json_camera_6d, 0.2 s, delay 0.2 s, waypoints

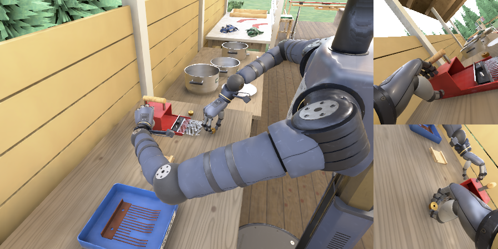R 118 19 1030, -2 83 56, -88 25 -41, 19, tips 15 29 124, 24 64 125, 6 64 125, -10 40 65, -21 39 58. L -158 -23 1014, -5 16 99, 4 99 -15, 48, tips 15 -15 124, 21 -78 126, 4 -78 125, -13 -79 122, -28 -81 110. Base. Camera 628, 0 -82 -57
{"right": {"position": [0.118, 0.019, 1.030], "rotation": [0.480, 0.501, -0.720, -0.877, 0.254, -0.408], "gripper": 0.019, "thumb": [0.015, 0.029, 0.124], "index": [0.024, 0.064, 0.125], "middle": [0.006, 0.064, 0.125], "ring": [-0.010, 0.040, 0.065], "little": [-0.021, 0.039, 0.058]}, "left": {"position": [-0.158, -0.023, 1.014], "rotation": [0.998, -0.032, 0.057, 0.040, 0.987, -0.154], "gripper": 0.048, "thumb": [0.015, -0.015, 0.124], "index": [0.021, -0.078, 0.126], "middle": [0.004, -0.078, 0.125], "ring": [-0.013, -0.079, 0.122], "little": [-0.028, -0.081, 0.110]}, "base": [0.000, 0.000, 0.000]}

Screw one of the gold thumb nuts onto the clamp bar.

{"right": {"position": [0.115, 0.017, 1.029], "rotation": [0.480, 0.499, -0.722, -0.877, 0.255, -0.407], "gripper": 0.004, "thumb": [0.016, 0.038, 0.122], "index": [0.023, 0.058, 0.124], "middle": [0.006, 0.059, 0.123], "ring": [-0.010, 0.040, 0.062], "little": [-0.020, 0.040, 0.055]}, "left": {"position": [-0.159, -0.009, 1.023], "rotation": [0.997, -0.045, 0.057, 0.055, 0.981, -0.189], "gripper": 0.033, "thumb": [0.015, -0.015, 0.124], "index": [0.020, -0.077, 0.126], "middle": [0.005, -0.060, 0.121], "ring": [-0.013, -0.079, 0.122], "little": [-0.028, -0.081, 0.110]}, "base": [0.000, 0.000, 0.000]}
